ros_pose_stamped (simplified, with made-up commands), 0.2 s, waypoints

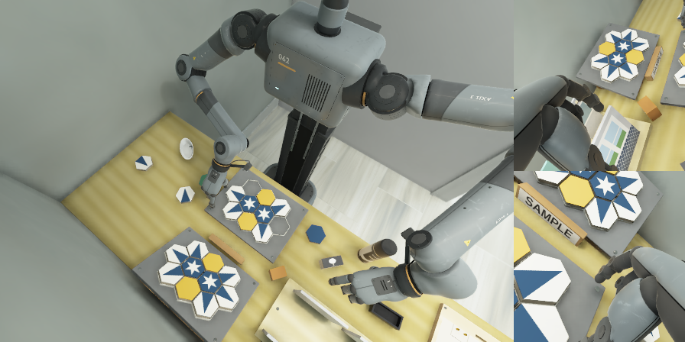R 442 -99 967, 0 0 -100, 100 5 0, 52, tips 17 0 123, 28 93 125, 6 43 73, -13 41 65. L 465 399 1168, 3 -5 -100, -77 64 -5, 53, tips 17 0 124, 28 -94 125, 6 -44 75, -13 -40 67. Base. Camera 649 210 1845, -39 -26 -89, -60 80 3
right_pose: {position: {x: 0.4418, y: -0.0987, z: 0.9670}, orientation: {x: -0.690, y: -0.724, z: 0.002, w: 0.001}}
right_gripper: {position: 0.0518}
right_thumb: {thumb_x: 0.0166, thumb_y: 0.0001, thumb_z: 0.1233}
right_index: {index_x: 0.0278, index_y: 0.0934, index_z: 0.1250}
right_middle: {middle_x: 0.0056, middle_y: 0.0435, middle_z: 0.0731}
right_ring: {ring_x: -0.0132, ring_y: 0.0409, ring_z: 0.0645}
left_pose: {position: {x: 0.4650, y: 0.3990, z: 1.1682}, orientation: {x: -0.423, y: 0.906, z: -0.027, w: 0.002}}
left_gripper: {position: 0.0529}
left_thumb: {thumb_x: 0.0166, thumb_y: 0.0005, thumb_z: 0.1238}
left_index: {index_x: 0.0279, index_y: -0.0937, index_z: 0.1246}
left_middle: {middle_x: 0.0056, middle_y: -0.0441, middle_z: 0.0747}
left_ring: {ring_x: -0.0131, ring_y: -0.0399, ring_z: 0.0669}
base: {forward: 0.0000, left: 0.0000, turn_left: 0.000}

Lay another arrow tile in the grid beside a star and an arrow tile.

right_pose: {position: {x: 0.4665, y: -0.1451, z: 0.9669}, orientation: {x: -0.742, y: -0.671, z: 0.001, w: -0.005}}
right_gripper: {position: 0.0525}
right_thumb: {thumb_x: 0.0166, thumb_y: -0.0006, thumb_z: 0.1235}
right_index: {index_x: 0.0274, index_y: 0.0926, index_z: 0.1244}
right_middle: {middle_x: 0.0056, middle_y: 0.0433, middle_z: 0.0742}
right_ring: {ring_x: -0.0134, ring_y: 0.0408, ring_z: 0.0662}
left_pose: {position: {x: 0.4656, y: 0.3996, z: 1.1677}, orientation: {x: -0.423, y: 0.906, z: -0.027, w: 0.001}}
left_gripper: {position: 0.0523}
left_thumb: {thumb_x: 0.0167, thumb_y: 0.0000, thumb_z: 0.1236}
left_index: {index_x: 0.0275, index_y: -0.0938, index_z: 0.1245}
left_middle: {middle_x: 0.0056, middle_y: -0.0442, middle_z: 0.0742}
left_ring: {ring_x: -0.0133, ring_y: -0.0403, ring_z: 0.0664}
